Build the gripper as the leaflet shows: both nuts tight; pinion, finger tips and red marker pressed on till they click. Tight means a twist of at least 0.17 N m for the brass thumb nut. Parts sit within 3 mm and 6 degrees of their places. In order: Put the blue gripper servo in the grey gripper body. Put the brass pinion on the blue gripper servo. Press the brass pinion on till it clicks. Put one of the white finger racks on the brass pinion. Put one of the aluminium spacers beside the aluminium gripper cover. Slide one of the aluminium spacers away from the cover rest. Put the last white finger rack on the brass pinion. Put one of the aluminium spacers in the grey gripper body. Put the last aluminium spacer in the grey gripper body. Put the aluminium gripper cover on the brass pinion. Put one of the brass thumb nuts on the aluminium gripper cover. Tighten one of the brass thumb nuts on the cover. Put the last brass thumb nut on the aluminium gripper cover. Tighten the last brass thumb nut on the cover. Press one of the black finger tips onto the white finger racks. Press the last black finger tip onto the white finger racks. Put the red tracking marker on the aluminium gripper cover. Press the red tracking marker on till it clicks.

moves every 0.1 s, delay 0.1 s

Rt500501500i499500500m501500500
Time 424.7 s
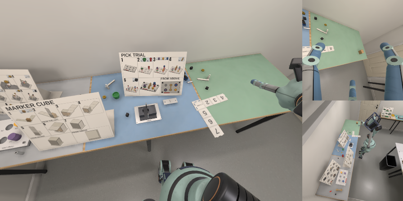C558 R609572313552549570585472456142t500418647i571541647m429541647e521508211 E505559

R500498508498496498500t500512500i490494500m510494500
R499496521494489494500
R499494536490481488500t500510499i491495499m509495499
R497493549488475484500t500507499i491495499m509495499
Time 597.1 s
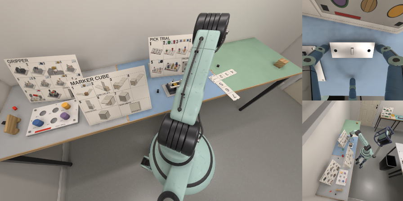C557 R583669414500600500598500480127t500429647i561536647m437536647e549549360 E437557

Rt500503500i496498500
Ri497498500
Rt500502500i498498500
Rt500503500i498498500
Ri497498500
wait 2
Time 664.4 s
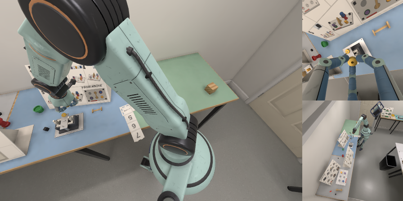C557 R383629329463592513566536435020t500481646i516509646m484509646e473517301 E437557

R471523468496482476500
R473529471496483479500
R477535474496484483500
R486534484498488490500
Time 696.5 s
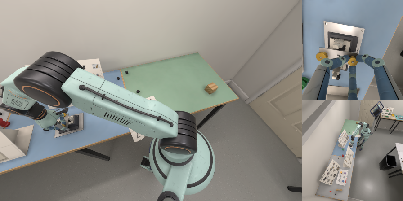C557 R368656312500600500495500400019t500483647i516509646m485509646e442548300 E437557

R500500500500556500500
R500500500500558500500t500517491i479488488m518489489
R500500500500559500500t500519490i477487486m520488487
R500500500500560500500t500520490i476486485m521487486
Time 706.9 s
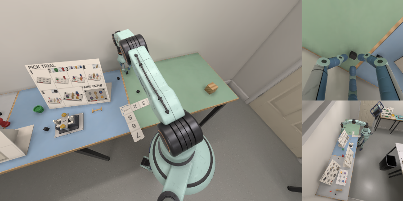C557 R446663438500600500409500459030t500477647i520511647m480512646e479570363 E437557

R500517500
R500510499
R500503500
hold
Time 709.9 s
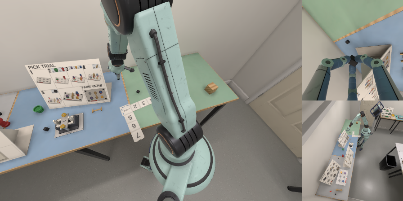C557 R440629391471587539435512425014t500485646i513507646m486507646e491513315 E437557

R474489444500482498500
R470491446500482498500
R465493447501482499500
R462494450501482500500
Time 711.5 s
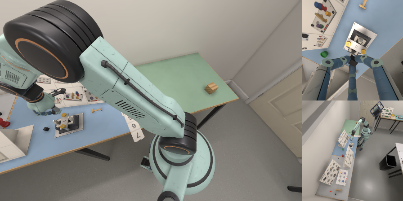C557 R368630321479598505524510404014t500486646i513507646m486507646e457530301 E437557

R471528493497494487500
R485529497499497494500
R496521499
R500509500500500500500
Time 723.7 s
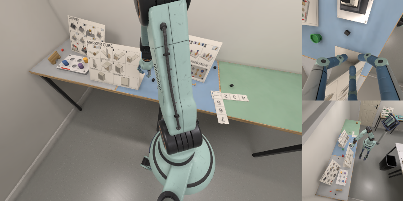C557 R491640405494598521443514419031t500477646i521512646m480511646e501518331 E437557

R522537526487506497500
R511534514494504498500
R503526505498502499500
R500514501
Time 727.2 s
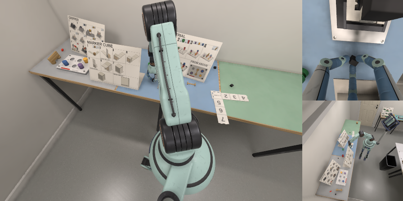C557 R503668417500600500435500424018t500483646i515509646m485509646e503542358 E437557

Rt500501499i497498498m503498498
Rt500503497i493496496m507497496
Rt500504498i493496496m507496496
Ri493497497
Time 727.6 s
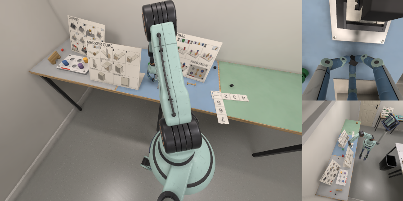C557 R503668417500600500435500424014t500485645i514507646m487507646e503542358 E437557

Rt500503499i493498497
Rm506498497
hold
hold
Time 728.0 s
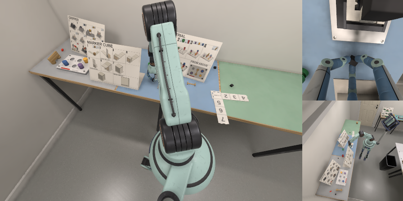C557 R503668417500600500435500424013t500486645i514507646m487507646e503542358 E437557

R501488500500506500500m507498497
R501475499501514500500
R504466498504525501500
R508463497507535503500
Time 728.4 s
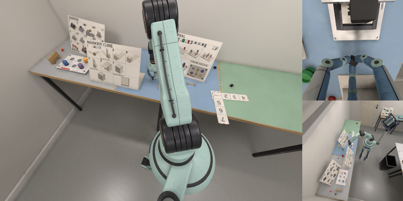C557 R503662416500600502424501434013t500486645i514507646m487507646e504539355 E437557

R511465495510540505500
R513470494511541505500
R516473494511541507500
R518476493511541508500
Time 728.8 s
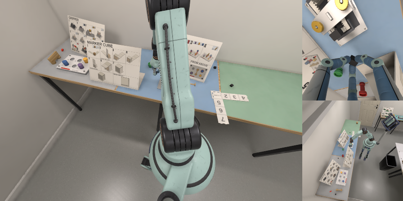C557 R508647415498598518401500489013t500486645i514507646m487507646e507526344 E437557

R521480492508542509500
R523482491505543511500
R525485491500544511500
R526487492495544510500
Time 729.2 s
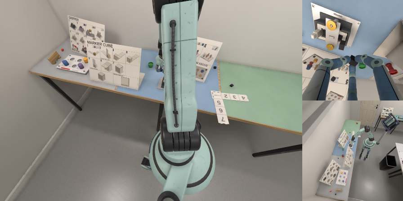C557 R517638411499595530415484549013t500486645i514507646m487507646e510517333 E437557

R527490492491543509500
R528493492489542508500
R529497492488541506500
R531501491487540505500
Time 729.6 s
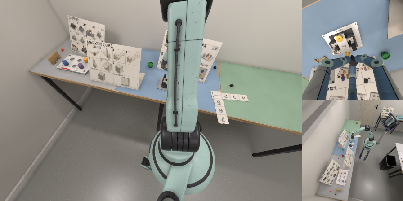C557 R529634407501599517464485592013t500486645i514507646m487507646e514516332 E437557

R532508490488539504500
R531514490490536502500
R521520493494525501500
R509521497498513500500
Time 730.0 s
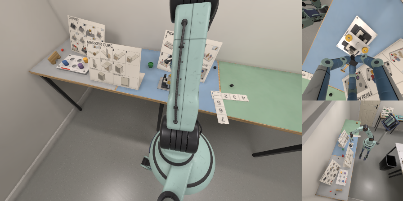C557 R542639403500600500518500598013t500486645i514507646m487507646e521520338 E437557

R502514499
R500505499
hold
hold
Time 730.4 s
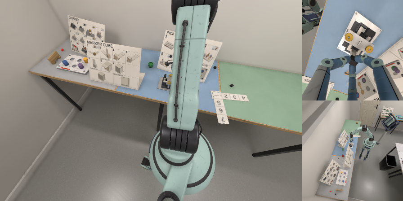C557 R544644402500600499525501597013t500486645i514507646m487507646e523523342 E437557

hold
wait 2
R500501500501502500500
R499503500501504501500
R499504500
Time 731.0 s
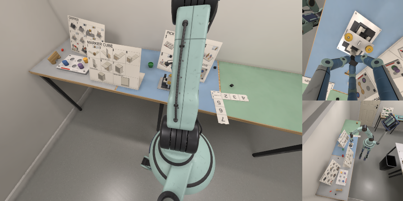C557 R543644402500600500527500596013t500486645i514507646m487507646e523522342 E437557

R500505500
R500505500
R500505500
R500505500
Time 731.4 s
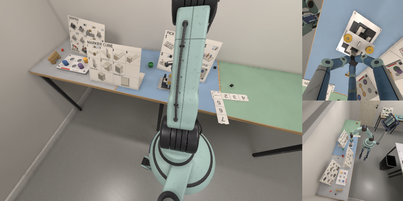C557 R543646402499600500528500596013t500486645i514507646m487507646e523523343 E437557

R500505500
Ri493498497
Rm506499498
hold
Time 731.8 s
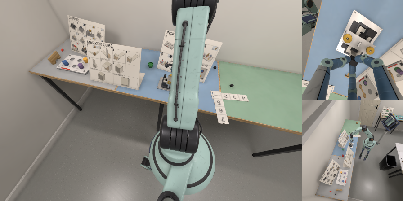C557 R543647402499600501528500596013t500486645i513507646m487507645e523524344 E437557

hold
R500505500t500506497i488495494m511496495
R500508500t500509495i484493491m515493492
R500510500t500509495m516493491
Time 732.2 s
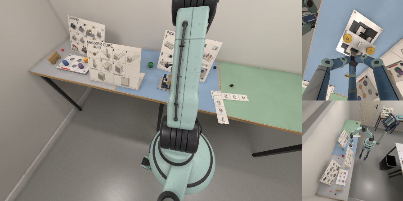C557 R543648402499600501528500596012t500487644i513507645m487507645e523524344 E437557

R499510500t500509496
hold
Rm515494493
R500503500
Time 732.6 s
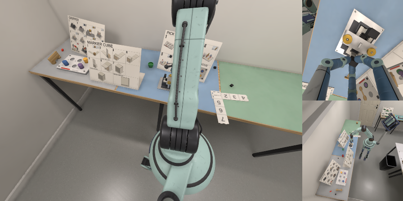C557 R543650402499600501528499596011t500487644i512506645m487506645e523525345 E437557

R500501500
R500501500
hold
hold
Rt500505498i492497497m508497497
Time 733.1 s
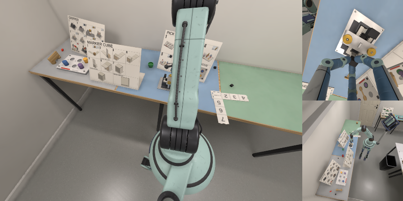C557 R543650402499600501528500596012t500487645i513506645m487506645e524525345 E437557

Rt500500499i499500500m501500500
Rt500498500i502501500m498501500
Rt500497500i502501500m498501500
hold
Rm499501500
hold
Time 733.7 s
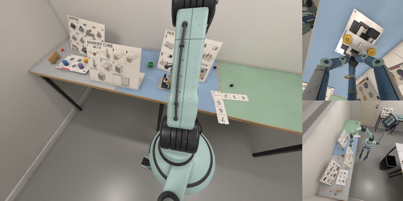C557 R543650402499600501528500596017t500484645i515507645m485507646e524525345 E437557

hold
R500488500500498500500t500497500i503502500m498502500
R500475501501495499500t500496501i503503501m497503501
R499464501504487498500t500495501i503503501
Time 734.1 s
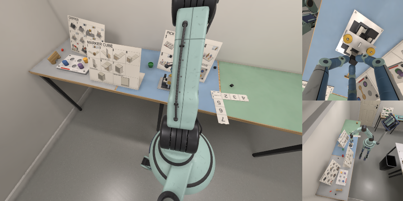C557 R543647402499600501526499597021t500482645i516508645m483508646e523524344 E437557

R497458501508478497500t500497501i502502501m498502501
R496458502513472495500t500498501
R495461504516470493500
R494466505518471491500i501501500
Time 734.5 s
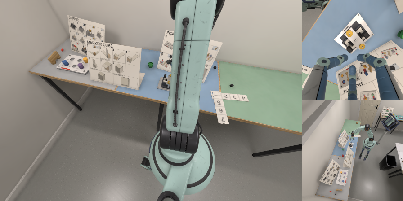C557 R542629403503599516492484598027t500478646i519511646m481511647e520515331 E437557

R493469506517472490500
R490468508514468487500
R487467512511464485500
R484467516508462483500
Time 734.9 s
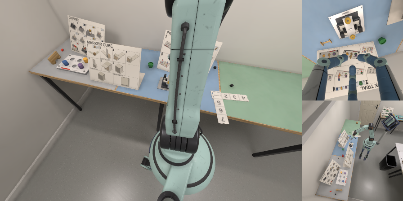C557 R538615407506591541445469578028t500478646i519511646m481511647e515508316 E437557

R482468520507461481500
R480472522507461480500
R478475523509462479500
R478479522512466480500
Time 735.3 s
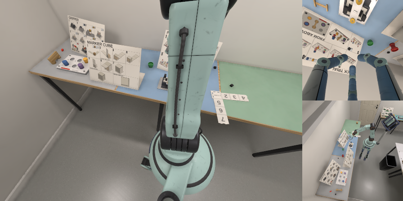C557 R530601416504585553406485530028t500478646i519511646m481511647e513506309 E437557

R477482523514468480500
R474483527512468478500
R470483532510467476500
R467485535506469477500
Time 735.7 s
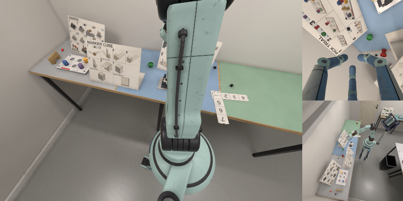C557 R519593428500573568403517482028t500478646i519511646m481511647e511506309 E437557

R467486534503473480500
R473489528502480486500
R481492520501488492500
R490496510501494496500
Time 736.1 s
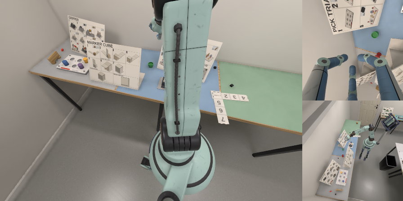C557 R507588441494571570423541452028t500478646i519511646m481511647e509509316 E437557

hold
hold
hold
hold
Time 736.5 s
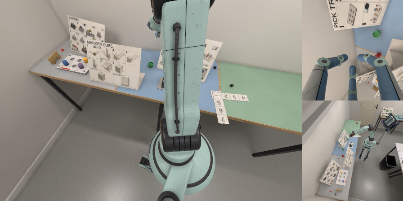C557 R505587443494571570426543449028t500478646i519511646m481511647e509510319 E437557

B507501500
B520504501
B534507502
B546510502
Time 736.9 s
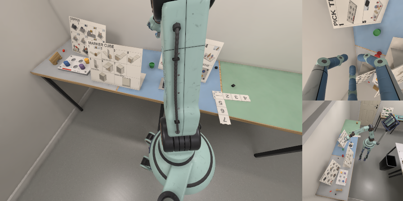C557 R505587443493571570425543449028t500478646i519511646m481511647e509510318 E437557

B555511502
B559512502
B559512502
B556512502
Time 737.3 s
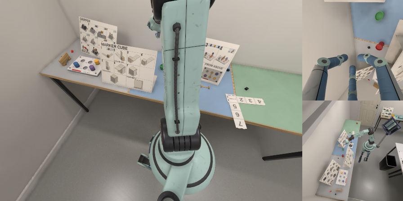C557 R505587443493571570425543449028t500478646i519511646m481511647e512510317 E437557

B549510502
B539508502
B527505501
B513503501
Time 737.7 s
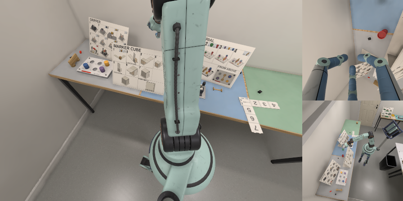C557 R506587442494571570426544449028t500478646i519511646m481511647e511510318 E437557

B505501500
B506500500
B514500500
B522500501
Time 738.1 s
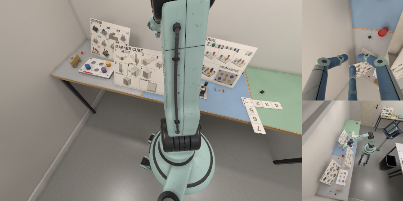C556 R505587443493571570425543449028t500478646i519511646m481511647e508510319 E437557

B530501501
B536501501
B543501501
B548501502
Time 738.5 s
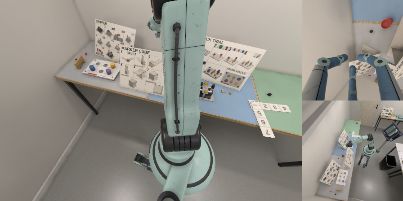C557 R505587443493571570425543449028t500478646i519511646m481511647e510510318 E437557

B553501502
B557502502
B561502502
B564502502
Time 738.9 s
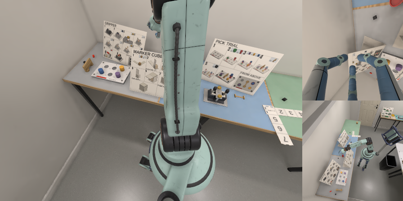C557 R505587443493571570425543449028t500478646i519511646m481511647e511510317 E437557

B567501502
B570501502
B571502502
B572502503
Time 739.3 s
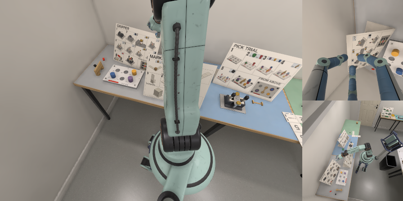C557 R505587443493571570425543449028t500478646i519511646m481511647e512510317 E437557

B572502503
B571502502
B571502502
B569501502
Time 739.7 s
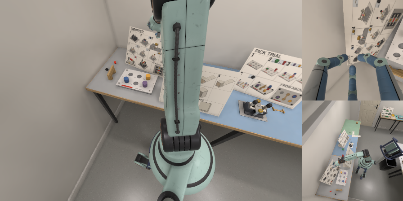C557 R505587443493571570425543449028t500478646i519511646m481511647e512510317 E437557

B567501502
B563502502
B559502502
B554501502
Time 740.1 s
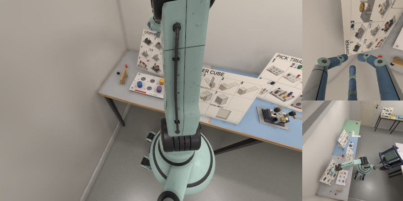C557 R506587442494571570426543449028t500478646i519511646m481511647e512510317 E437557

B549501502
B544501502
B538501501
B532501501
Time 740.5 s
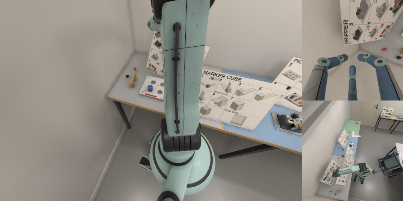C557 R506587442494571570426543449028t500478646i519511646m481511647e511510317 E437557

B526501501
B518500500
B511500500
hold
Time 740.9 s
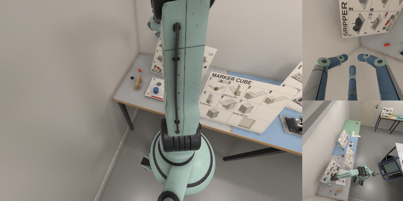C557 R506587442494571570426544449028t500478646i519511646m481511647e510510318 E437557

hold
hold
hold
hold
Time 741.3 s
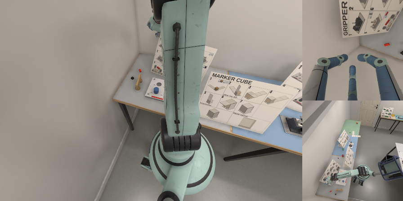C557 R505587443493571570425543449028t500478646i519511646m481511647e509510319 E437557

R489506501500500502500
R477513501499500504500
R466522502499501507500
R459529503498503509500
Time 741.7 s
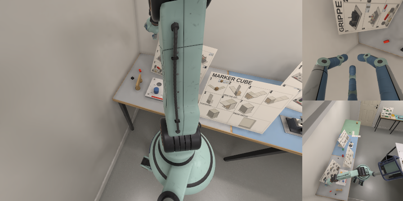C557 R499591443491571570424540449028t500478646i519511646m481511647e508510320 E437557

R458537502496504510500
R461544502493504510500
R467550502491505509500
R473552502489506507500
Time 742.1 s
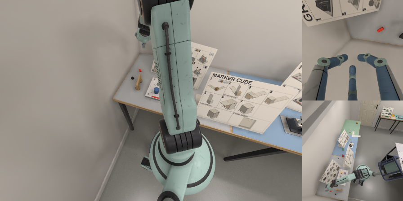C557 R482608444485575565416524452028t500478646i519511646m481511647e503515328 E437557

R479550502484506504500
R485548502479506501500
R490543502477506498500
R493539503476506496500
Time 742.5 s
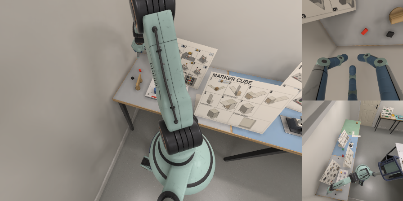C557 R474630444487588545411509456028t500478646i519511646m481511647e497527342 E437557

R495538503475505495500
R496540502476505494500
R497544501480505495500
R498546501484505496500
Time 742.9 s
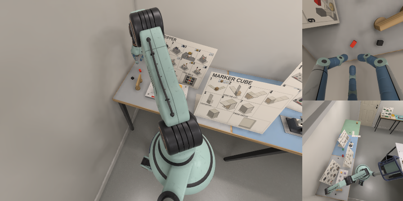C557 R472647444497599512407502462028t500478646i519511646m481511647e493547358 E437557

R499539501490503497500
R499528500
R500514500
R500504500
